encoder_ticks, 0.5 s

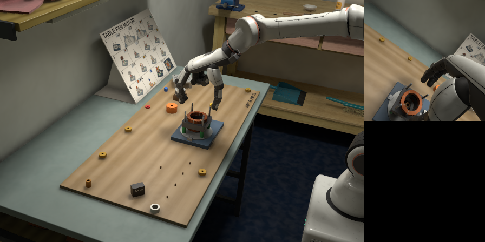R joints 10 -6 112 1 42 -29, 600 -45 145, 2 2 -100, 100 0 2, 89, tips 21 11 177, 34 121 178, 9 121 178, -14 57 94, -30 55 84. Torso joints 335. Base. Camera 213 1103 766, 31 -81 -50, -92 -38 4
2164,1982,3325,2063,2532,1723,89,21,11,177,34,121,178,9,121,178,-14,57,94,-30,55,84,335,0,0,2048

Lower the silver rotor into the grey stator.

2165,1984,3319,2061,2539,1720,88,21,11,177,34,121,178,9,121,178,-14,57,94,-30,54,84,335,0,0,2048
